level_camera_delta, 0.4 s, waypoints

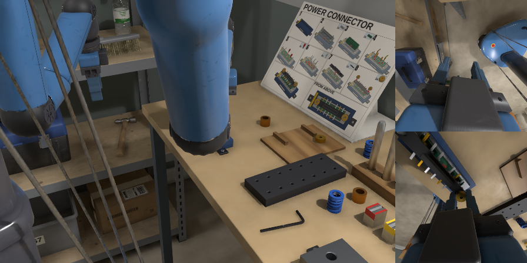R 36 463 868, 0 100 0, 100 0 -6, 25. L -286 439 996, 2 99 11, 21 10 -97, 54. Base. Camera 545, -1 50 87, 100 2 0

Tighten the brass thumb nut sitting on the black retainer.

R500501500500605500476 L500500500 B500500500
